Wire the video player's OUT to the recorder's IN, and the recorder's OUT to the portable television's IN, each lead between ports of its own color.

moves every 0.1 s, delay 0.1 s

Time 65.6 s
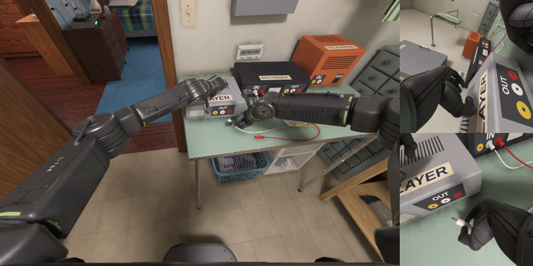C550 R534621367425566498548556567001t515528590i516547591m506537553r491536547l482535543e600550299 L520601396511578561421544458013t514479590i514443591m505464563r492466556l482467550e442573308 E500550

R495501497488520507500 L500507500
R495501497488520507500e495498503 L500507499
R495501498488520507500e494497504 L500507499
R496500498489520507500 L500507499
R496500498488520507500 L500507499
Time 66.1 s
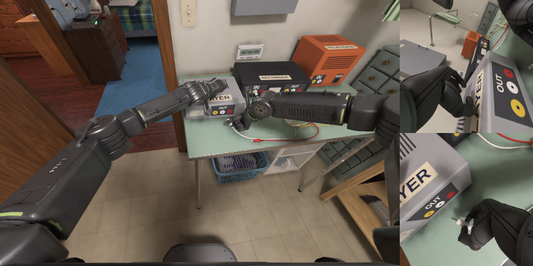C550 R532621366420559509557571541001t515528590i516547591m506537553r491536547l482535543e599549300 L520603396511578561421544458013t514479590i514443591m505464563r492466556l482467550e443574308 E500550

R496500498488520508500 L500507499
R496500498488519508500 L500508499
R494501500490518507500 L499508500
R490502504492515506500 L499509500t501500501
R488503510494510504500 L499509501
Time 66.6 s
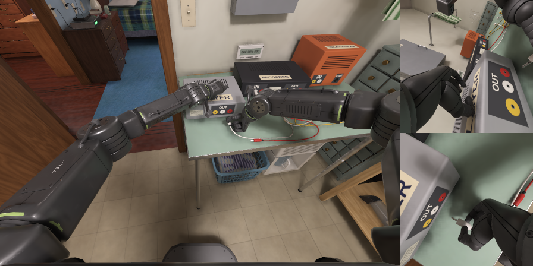C550 R530620367418553523557581513001t515528590i516547591m506537553r491536547l482535543e597549301 L521605396511578562421544458012t513478590i514443591m505464563r492466556l482467550e444575308 E500550

R489505515496506502500 L499509501
R492505515 L499509502t503501501
Lt504502501
R498502505 Lt505502501
hold
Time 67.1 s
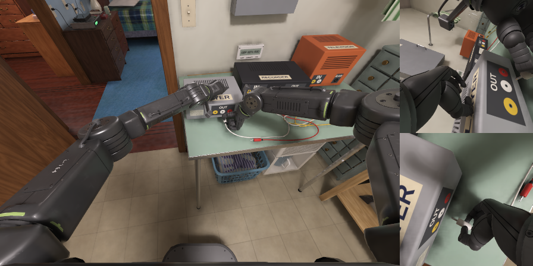C550 R526621372419552527555584503001t515528590i516547591m506537553r491536547l482535543e592551305 L521605396510578561421544458011t512477590i514443591m505464563r492466556l482467550e444575309 E500550

Lt506503501
hold
Lt507503501
hold
R501501501 Lt507503501
R501502502 Lt508503501
hold
Rt503516492 Lt508504501
